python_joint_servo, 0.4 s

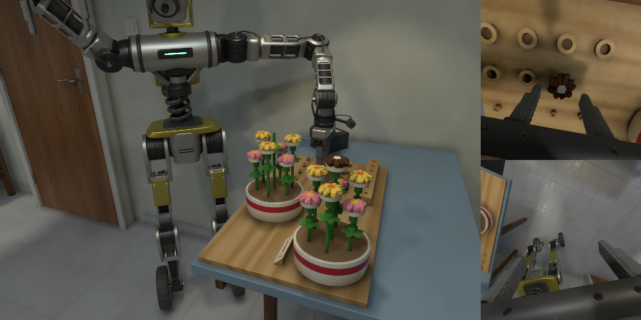R joints -25 141 51 80 -46 107 -149, 401 -268 552, 0 0 -100, 0 -100 0, 110. L joints 72 87 -100 103 -98 63 67, 330 455 89, 0 0 -100, 75 -66 0, 58. Torso joints 473. Base. Camera 1354 -16 572, -90 16 -40, 19 98 -4
right.servo_j([-0.432, 2.464, 0.897, 1.403, -0.797, 1.875, -2.596])
right.gripper.move(0.110)
left.servo_j([1.253, 1.517, -1.749, 1.804, -1.708, 1.095, 1.164])
left.gripper.move(0.058)
torso.move(0.473)
base.move(0.000, 0.000, 0.000)

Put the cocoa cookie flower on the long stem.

left.servo_j([1.201, 1.469, -1.775, 1.756, -1.726, 1.019, 1.177])
